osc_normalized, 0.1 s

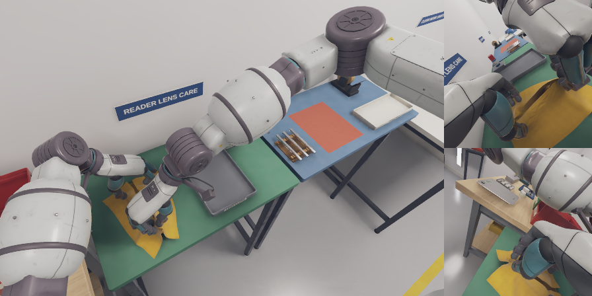R 492 291 931, 1 0 -100, 4 100 0, 0, tips 22 45 153, 34 64 154, 9 63 154. L 635 294 907, 0 -1 -100, -4 100 -1, 55, tips 21 -20 153, 33 -95 154, 9 -96 155. Base. Camera 190 332 1586, 51 -40 -76, -53 -84 8

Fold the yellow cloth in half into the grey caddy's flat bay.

[0.000, 0.000, 0.000, 0.000, 0.000, 0.000, 1.00, 0.000, 0.000, 0.000, 0.000, 0.000, 0.000, 0.000, 0.000, 0.000, -0.001, 0.001, -0.005, 0.000, 0.000, 0.000, 0.07, 0.000, 0.000, 0.000, 0.000, 0.000, 0.000, 0.000, 0.000, 0.000, 0.000, 0.000, 0.000]
